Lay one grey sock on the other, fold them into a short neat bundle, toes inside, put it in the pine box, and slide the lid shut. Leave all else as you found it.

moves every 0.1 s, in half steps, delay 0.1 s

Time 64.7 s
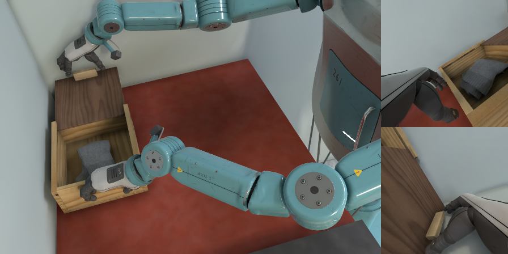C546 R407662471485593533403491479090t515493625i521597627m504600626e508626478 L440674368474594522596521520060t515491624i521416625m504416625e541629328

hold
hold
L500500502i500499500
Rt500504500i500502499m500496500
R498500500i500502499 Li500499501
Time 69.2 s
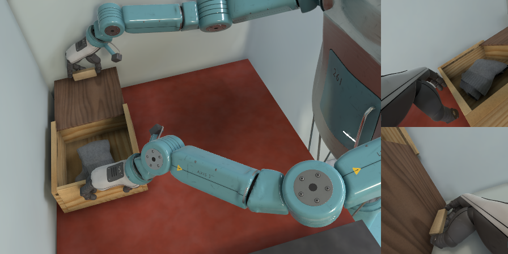C546 R407664472485593533402492480047t516512624i521595627m504552623e508627477 L440674368475594521596521521060t515491624i521417626m504416625e540629330

Rt501518498i500489500
Rt501519497i500488500m500494499
Rt501520497i500486500m501494499
Li501498500
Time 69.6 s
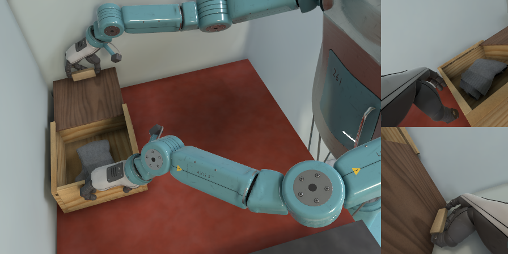C546 R407664472486593533402492480040t516514624i521594626m504545624e508626477 L440674368475594521596521521060t515491624i521416625m504416625e540629330

Ri499484500
hold
hold
Li501499501
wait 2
R505500478
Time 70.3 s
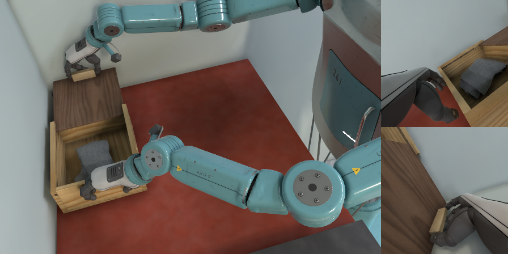C546 R407664472486593533402492481040t517514624i522593626m505545624e508626477 L440674368475594521596521521061t515491624i521415626m504416625e540629330

R511498459
R515498443 Li501500500
R515498437 Li501501500
R516498431500498502500
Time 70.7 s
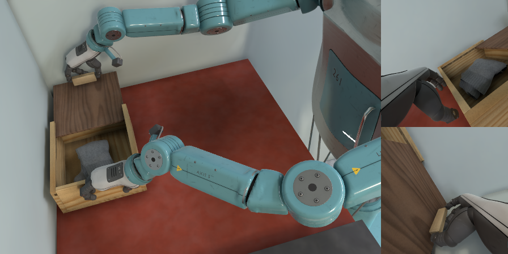C546 R409664465486593533402492481040t517514624i522593626m505545624e508628476 L440674368475594521596521521061t515491624i521415626m504416625e540629330

R518498428
R518498428e500508480
R519498426e501504476
R518498428t498519497m500496497 Li501501499
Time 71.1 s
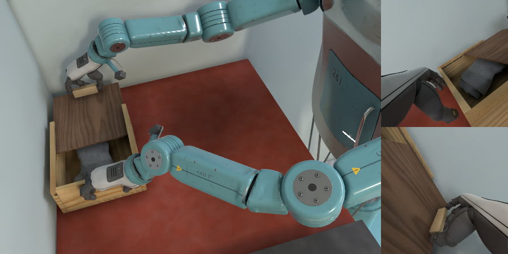C546 R413664451486593533402492480040t517514624i522593626m505545624e508631471 L440674369475594521596521521061t515491624i521415626m504416625e540629330

R518498428
R518498430 Li501501499
R516498433500498502500 Li501501500
R515498443
